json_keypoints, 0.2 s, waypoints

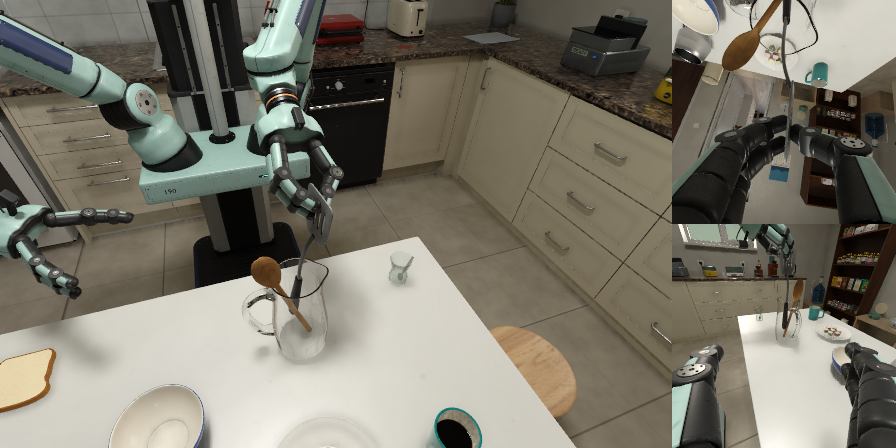R 550 -270 231, 38 88 -29, 91 -40 -3, 152, tips 0 -92 177, 15 90 178, -15 90 178. L 719 117 374, 86 2 -50, -16 96 -23, 0, tips 0 17 175, 15 -1 176, -15 -4 176. Camera 1151 4 720, -71 25 -66, 32 95 2
{"right": {"points": [505.1, -375.3, 266.6, 471.6, -235.2, 233.9, 629.2, -304.6, 229.0], "thumb": [0.0, -91.8, 176.7], "index": [15.2, 90.1, 178.2], "middle": [-15.2, 90.1, 178.2]}, "left": {"points": [615.1, 113.8, 434.4, 717.1, 126.1, 371.6, 720.3, 106.9, 376.2], "thumb": [0.0, 16.7, 174.8], "index": [15.2, -1.2, 176.4], "middle": [-15.2, -4.5, 176.4]}}

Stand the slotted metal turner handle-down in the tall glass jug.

{"right": {"points": [504.8, -375.2, 266.8, 471.3, -235.1, 234.1, 629.0, -304.5, 229.2]}, "left": {"points": [613.2, 118.0, 401.2, 714.6, 129.2, 337.3, 717.8, 110.1, 342.1], "thumb": [0.0, 1.9, 168.2], "index": [15.2, 12.5, 169.3], "middle": [-15.2, 8.2, 170.3]}}
